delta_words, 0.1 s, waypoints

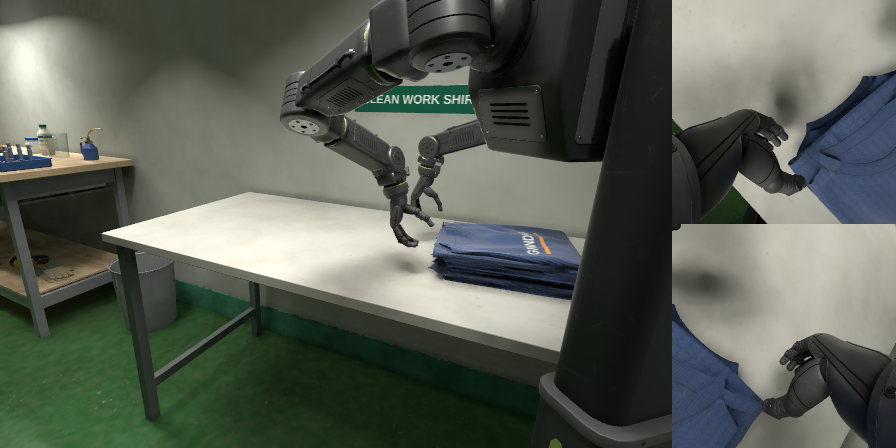R 297 301 1106, 52 85 -7, -81 51 28, 50, tips 13 8 104, 18 70 105, 3 70 105, -11 71 102, -24 72 92. L 224 298 895, 80 53 -28, 50 -85 -18, 50, tips 12 -8 104, 18 -70 105, 3 -71 105, -11 -71 102, -23 -73 92. Base. Camera 408, 0 30 96, 100 -1 0

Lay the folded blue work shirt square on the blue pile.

R up 40 tipright 1 close 1t499501500i500500500m500500500r500500500l500500500 L up 30 tipaway 0 open 1t500500500i500500500m500500500r500500500l500500500 B500500500
